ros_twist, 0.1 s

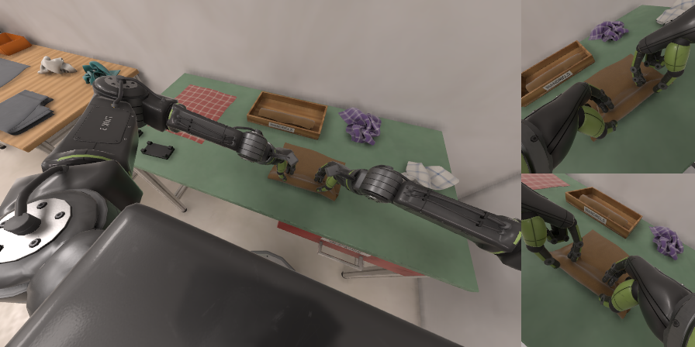R 425 -54 904, -13 29 -95, 97 24 -6, 22, tips 15 28 124, 23 66 125, 6 65 125, -10 40 66, -22 39 60. L 420 60 905, -13 -30 -95, -97 22 6, 22, tips 15 -29 124, 23 -65 125, 6 -66 125, -10 -40 66, -21 -39 59. Base. Head 22 58. Camera 87 26 1428, 49 20 -85, 38 -93 0

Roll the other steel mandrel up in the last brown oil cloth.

right_twist: {linear: {x: 0.000, y: 0.000, z: -0.025}, angular: {x: 0.00, y: 0.00, z: 0.00}}
right_gripper: {position: 0.022}
right_thumb: {thumb_x: 0.000, thumb_y: 0.000, thumb_z: 0.000}
right_index: {index_x: 0.000, index_y: 0.000, index_z: 0.000}
right_middle: {middle_x: 0.000, middle_y: 0.000, middle_z: 0.000}
right_ring: {ring_x: 0.000, ring_y: 0.000, ring_z: 0.000}
right_little: {little_x: 0.000, little_y: 0.000, little_z: 0.000}
left_twist: {linear: {x: -0.001, y: 0.003, z: -0.024}, angular: {x: 0.00, y: 0.00, z: 0.00}}
left_gripper: {position: 0.022}
left_thumb: {thumb_x: 0.000, thumb_y: 0.000, thumb_z: 0.000}
left_index: {index_x: 0.000, index_y: 0.000, index_z: 0.000}
left_middle: {middle_x: 0.000, middle_y: 0.000, middle_z: 0.000}
left_ring: {ring_x: 0.000, ring_y: 0.000, ring_z: 0.000}
left_little: {little_x: 0.000, little_y: 0.000, little_z: 0.000}
cmd_vel: {linear: {x: 0.000, y: 0.000}, angular: {z: 0.00}}
head: {pan: 0.00, tilt: 0.00}
